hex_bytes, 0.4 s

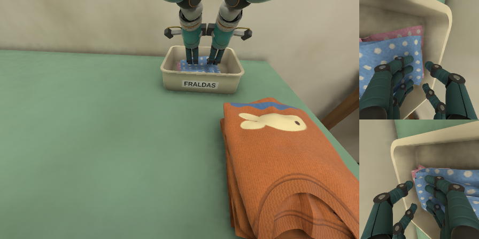R 126 181 524, 0 78 63, -11 63 -77, 23, tips 0 -21 146, 12 19 146, -12 20 146. L 55 182 531, 16 78 61, 7 -62 78, 23, tips 0 21 145, 12 -19 147, -12 -20 146. Base. Head 7 46. Camera 242, 0 72 70, 100 0 0

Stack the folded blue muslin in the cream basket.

80375B80089B7EF7FFD048008008008008008008008008007F98A080B7507FC80AD0F800800800800800800800800800800800800800800
